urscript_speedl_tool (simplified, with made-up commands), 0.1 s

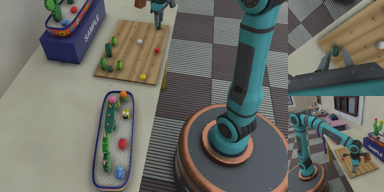R 80 764 1134, 0 100 0, -52 0 -85, 37. Camera 1583, 0 78 62, 100 0 0

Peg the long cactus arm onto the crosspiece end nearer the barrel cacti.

speedl(in_tool([0.002, -0.002, 0.046, 0.00, 0.00, 0.00]), a=5)
rq_move(168)
